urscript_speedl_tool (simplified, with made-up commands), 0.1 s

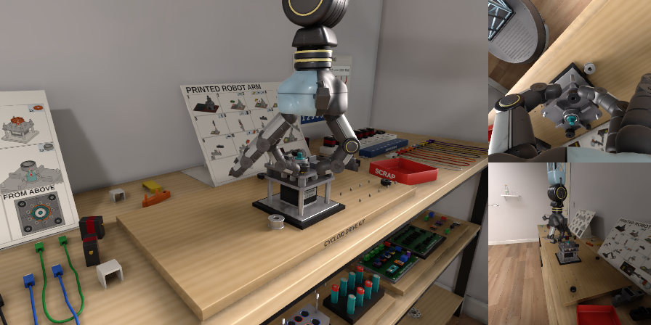R 112 170 504, 0 100 0, -100 0 10, 26, tips 0 -25 158, 30 124 157, 0 24 160, -30 125 157. Camera 293, 0 29 96, 100 1 0

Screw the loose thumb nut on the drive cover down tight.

speedl(in_tool([-0.091, 0.037, -0.006, 0.00, 0.00, 0.00]), a=5)
rq_move(214)
set_thumb([0.000, 0.000, 0.000])
set_index([0.000, 0.000, 0.000])
set_middle([0.000, 0.000, 0.000])
set_ring([0.000, 0.000, 0.000])
